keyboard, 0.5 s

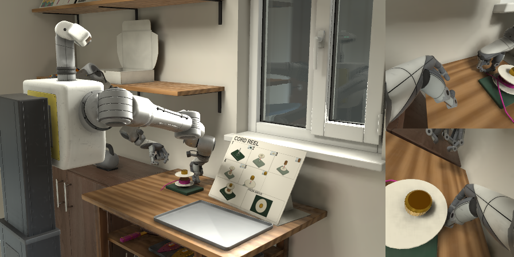R 12 662 2055, 1 100 -9, -32 8 94, 0, tips 19 45 124, 19 56 125, 7 48 68, -11 47 60. L -160 593 2157, 34 85 -39, -76 0 -65, 17, tips 16 -27 122, 17 -74 123, 7 -47 80, -11 -43 71. Base. Camera 673, 0 19 98, 100 1 0

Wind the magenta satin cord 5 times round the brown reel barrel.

R> z6 thumb -4 -23 5 index -4 23 7 middle -1 -1 9 ring 0 -3 11 L> x1
